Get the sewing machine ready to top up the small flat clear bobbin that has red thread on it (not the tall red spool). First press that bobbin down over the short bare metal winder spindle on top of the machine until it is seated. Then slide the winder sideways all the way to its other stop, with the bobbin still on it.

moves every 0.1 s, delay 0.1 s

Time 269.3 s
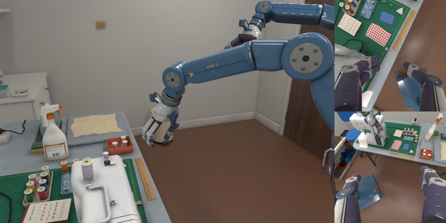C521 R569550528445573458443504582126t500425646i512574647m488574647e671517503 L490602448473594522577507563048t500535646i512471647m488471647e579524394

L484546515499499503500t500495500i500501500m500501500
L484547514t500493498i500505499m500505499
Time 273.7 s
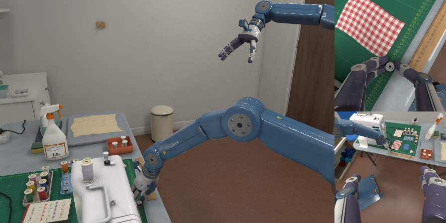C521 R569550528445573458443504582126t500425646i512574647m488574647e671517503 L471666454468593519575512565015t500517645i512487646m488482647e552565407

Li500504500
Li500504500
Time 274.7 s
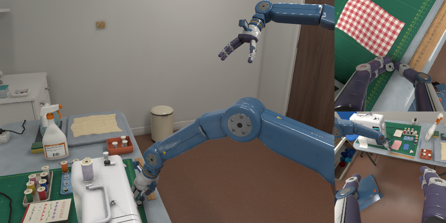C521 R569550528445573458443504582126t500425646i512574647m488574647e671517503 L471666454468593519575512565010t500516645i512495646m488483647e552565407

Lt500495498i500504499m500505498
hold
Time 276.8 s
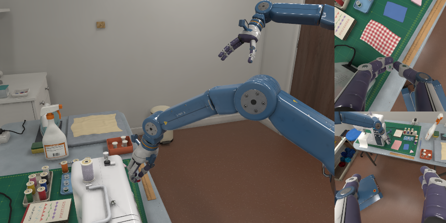C521 R569550528445573458443504582126t500425646i512574647m488574647e671517503 L471636454468593520575512565007t500515644i512499645m488484646e558550404

L503447498
L502445498499499500500
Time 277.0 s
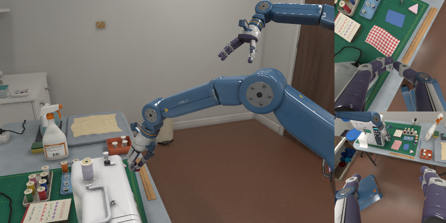C521 R569550528445573458443504582126t500425646i512574647m488574647e671517504 L471625454468593520575512565007t500515644i512499645m488484646e561545403

L503447497
L503448493500500500500
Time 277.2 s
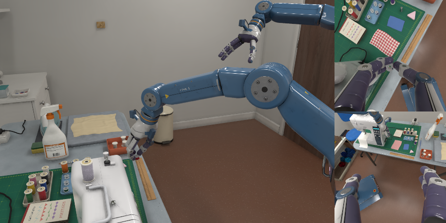C521 R569550528445573458443504582126t500425646i512574647m488574647e671517504 L471614453468593519574513566007t500515644i512499645m488484646e563542401

L502450487
L501451478
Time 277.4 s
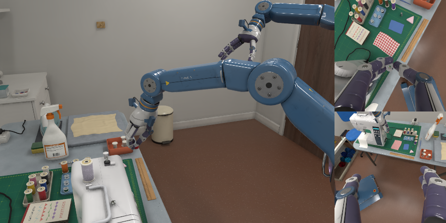C521 R569550528445573458443504582126t500425646i512574647m488574647e671517503 L471603452468593519574513566007t500515644i512499645m488484646e564539400

L501456471
L499465462
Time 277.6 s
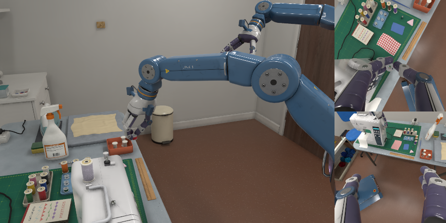C521 R569550528445573458443504582126t500425646i512574647m488574647e671517504 L471593447468593519574512566007t500515644i512499645m488484646e565536397

L498472455
L497482450
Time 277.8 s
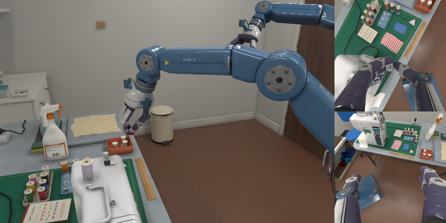C521 R569550528445573458443504582126t500425646i512574647m488574647e671517504 L470586439468593519575512566007t500515644i512499645m488484646e566533392

L497488447
L497495447
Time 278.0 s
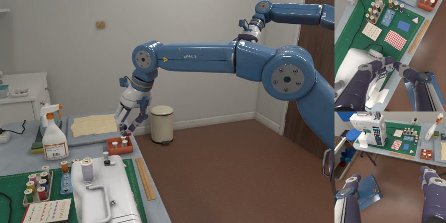C521 R569550528445573458443504582126t500425646i512574647m488574647e671517504 L469583429468593520575512565007t500515644i512499645m488484646e566531385

L497499450
L497501455499499500500
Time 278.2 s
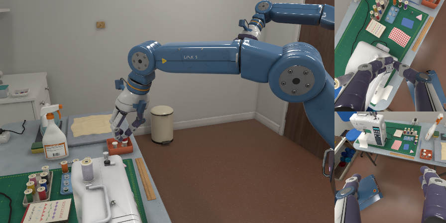C521 R569550528445573458443504582126t500425646i512574647m488574647e671517504 L467582419468593520575512565007t500515644i512499645m488484646e566529378

L498501462
L500501470
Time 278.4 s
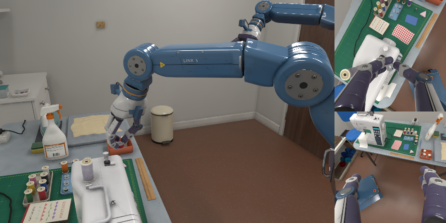C521 R569550528445573458443504582126t500425646i512574647m488574647e671517504 L466582410468593519575512566007t500515644i512499645m488484646e566528371

L501501479
L502500488
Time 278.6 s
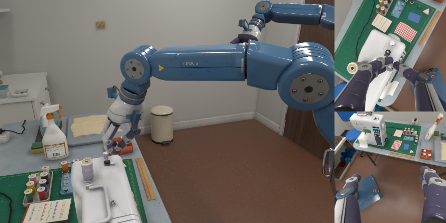C521 R569550528445573458443504582126t500425646i512574647m488574647e671517504 L466583404468593519574512566007t500515644i512499645m488484646e566528367

hold
hold
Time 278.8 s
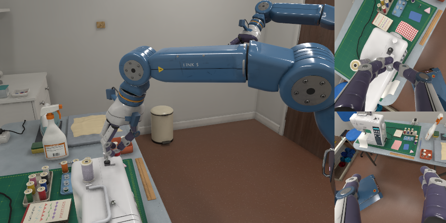C521 R569550528445573458443504582126t500425646i512574647m488574647e671517504 L465583402468593519574512566007t500515644i512499645m488484646e566528365

hold
L498500503
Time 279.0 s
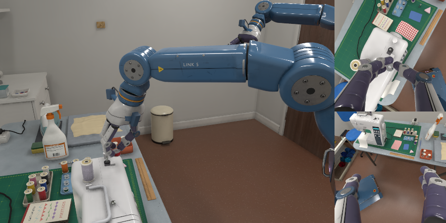C521 R569550528445573458443504582126t500425646i512574647m488574647e671517504 L465583403468593519574512566007t500515644i512499645m488484646e566528365

L492502508500500500500
L488504512
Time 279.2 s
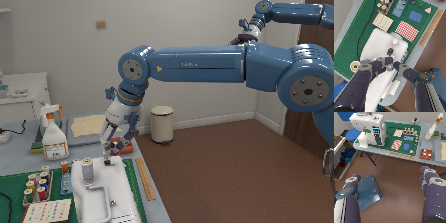C521 R569550528445573458443504582126t500425646i512574647m488574647e671517503 L464583404468593519574513566007t500515644i512499645m488484646e565529366

L488506512
L491507510
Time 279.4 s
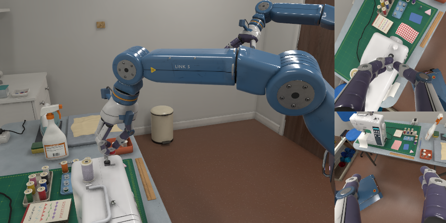C521 R569550528445573458443504582126t500425646i512574647m488574647e671517503 L461584407468593519575512566007t500515644i512499645m488484646e562532370

L495508506t500498500m500506498
L499508502
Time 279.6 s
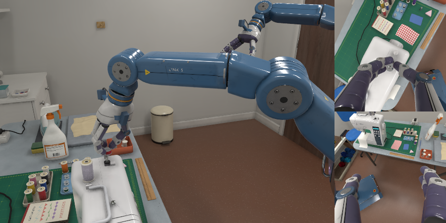C521 R569550528445573458443504582126t500425646i512574647m488574647e671517503 L458586409468593518575512565007t500515645i512499645m488484646e558536374

L503508500
L504505498
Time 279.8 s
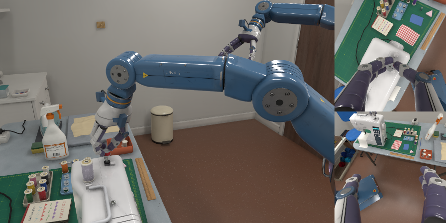C521 R569550528445573458443504582126t500425646i512574647m488574647e671517503 L457587410468593519575512565007t500516645i512499645m488484646e558537374

Lt500496499
hold
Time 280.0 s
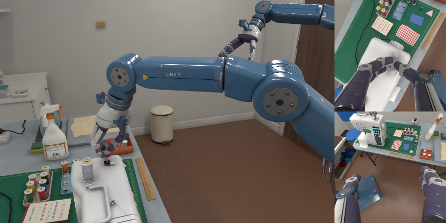C521 R569550528445573458443504582126t500425646i512574647m488574647e671517503 L457588410468593519575512565007t500516645i512499645m488484646e558537374

hold
L504501497
L504502497
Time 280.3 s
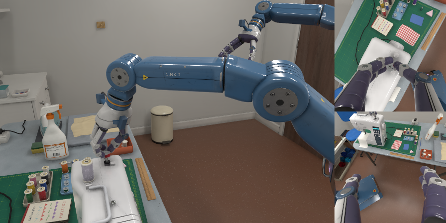C521 R569550528445573458443504582126t500425646i512574647m488574647e671517503 L457588410468593519575512565007t500516645i512499645m488484646e558537374

L504503497
L504504498
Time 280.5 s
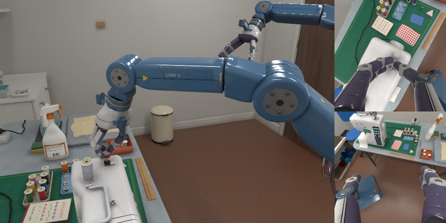C521 R569550528445573458443504582126t500425646i512574647m488574647e671517503 L457589410468593519575512565007t500516645i512499645m488484646e558537374

L504504498
L505505498
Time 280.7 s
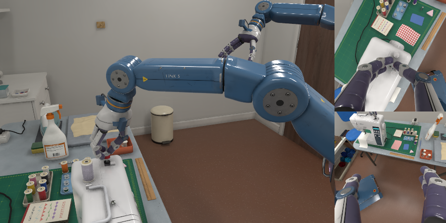C521 R569550528445573458443504582126t500425646i512574647m488574647e671517503 L457589410468593519575512565007t500516645i512499645m488484646e557537374

L504505497
L504505497
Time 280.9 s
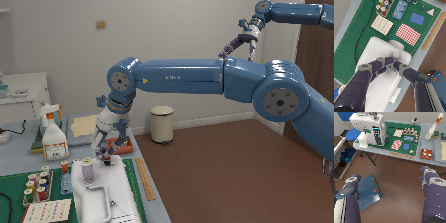C521 R569550528445573458443504582126t500425646i512574647m488574647e671517503 L457590410468593519575512565007t500516645i512499645m488484646e558537374

L504505497
L504504497
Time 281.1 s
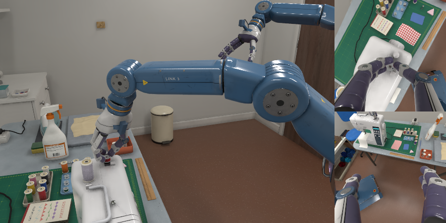C521 R569550528445573458443504582126t500425646i512574647m488574647e671517503 L457592410468593519575512565007t500516645i512499645m488484646e558537374

L504504497
Lt500497499m500503499
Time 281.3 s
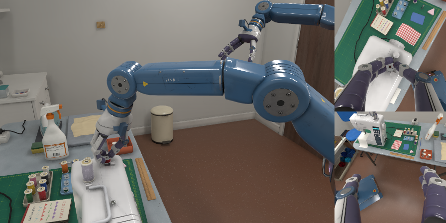C521 R569550528445573458443504582126t500425646i512574647m488574647e671517503 L457592410468593519575512565007t500516645i512499645m488484646e558537374

L504502497t500499500m500501500
Lt500501500i500499500m500499500
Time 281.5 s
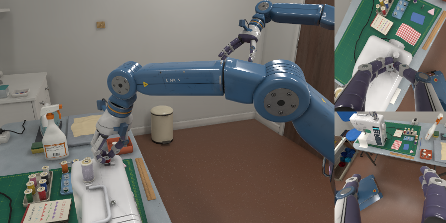C521 R569550528445573458443504582126t500425646i512574647m488574647e671517503 L457592410468593519575513565007t500515645i512499645m488484646e558537373

Lt500504500i500496500m500497500
Lt500506500i500494500m500495500
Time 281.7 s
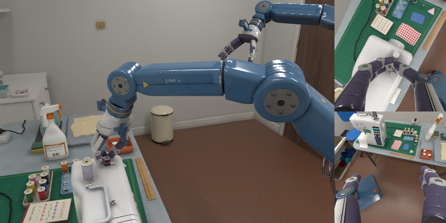C521 R569550528445573458443504582126t500425646i512574647m488574647e671517503 L457593410468593519575512565008t500516646i512499645m488483646e558537373

Lt500509500i500480501m500491500
Lt500505500i500479501m500496500
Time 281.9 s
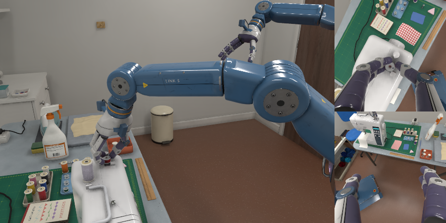C521 R569550528445573458443504582126t500425646i512574647m488574647e671517503 L457593410468593519575512565015t500520645i512495645m488480646e558537373

Lt500502500i500485501m500499500
Lt500499500i500494501
